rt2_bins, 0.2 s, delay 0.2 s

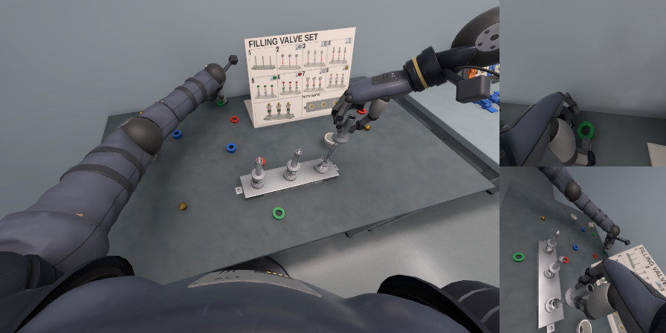R 447 -215 209, 0 1 -100, 34 94 1, 9, tips 15 34 124, 23 58 125, 6 58 124, -10 43 56, -22 42 51. L 795 178 26, 26 -22 -94, -64 -77 0, 29, tips 16 -16 107, 16 -77 107, 6 -44 75, -10 -40 66, -22 -39 60. Base. Camera 121 4 504, 55 3 -83, 6 -100 0

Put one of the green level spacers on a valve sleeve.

0 128 128 114 128 128 128 255 128 128 128 128 128 128 128 128 128 128 128 128 128 128 128 127 129 122 128 128 128 200 129 126 127 129 134 128 128 128 128 127 128 129 128 128 128 128 128 128
